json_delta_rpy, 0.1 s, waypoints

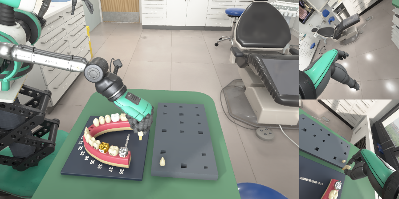R 590 -608 147, 0 -1 -100, 91 -41 1, 3, tips 15 34 124, 16 59 126, 6 45 63, -10 43 56, -22 42 51. L 408 434 279, 0 0 -100, -100 0 0, 96, tips 15 12 123, 21 -106 124, 4 -106 125, -13 -107 122, -28 -104 102. Base. Camera 510 -1103 584, 18 82 -55, 98 -22 -1

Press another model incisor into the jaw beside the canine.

{"right": {"position": {"x": -71.7, "y": 69.6, "z": -0.3}, "rotation": {"roll": 0.0, "pitch": 0.3, "yaw": -10.6}, "grip": 0.00, "thumb": {"thumb_x": 2.5, "thumb_y": 17.6, "thumb_z": -6.6}, "index": {"index_x": 3.2, "index_y": -17.8, "index_z": -7.1}, "ring": {"ring_x": -0.4, "ring_y": -0.4, "ring_z": -0.5}, "little": {"little_x": 0.4, "little_y": 0.0, "little_z": -0.1}}, "left": {"position": {"x": 0.0, "y": 0.8, "z": 0.5}, "rotation": {"roll": 0.1, "pitch": 0.2, "yaw": -0.1}}, "base": {"forward": -0.5, "left": 0.2, "turn_left": 0.0}}
